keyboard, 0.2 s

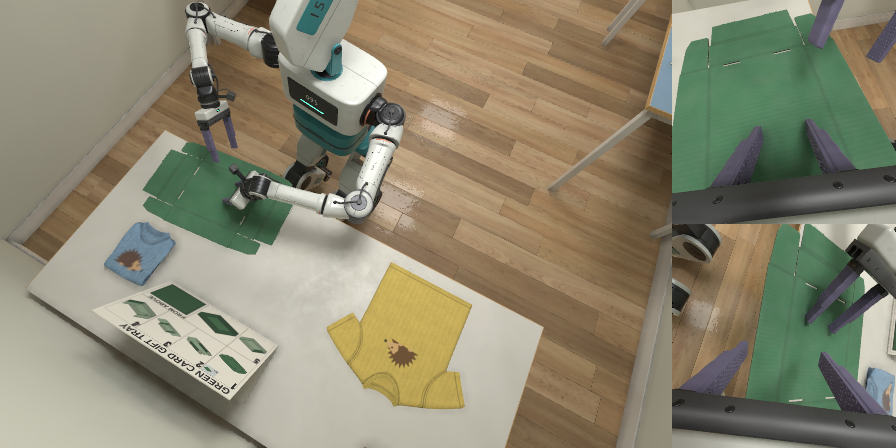R -375 1129 720, 13 83 -55, -34 -48 -81, 108. L -345 1177 576, -55 78 30, 49 0 87, 65. Base. Camera 1196, 2 93 36, 100 -3 0

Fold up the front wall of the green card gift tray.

R> d6 r1 w9 k7 q2 l1 L> d3 w6
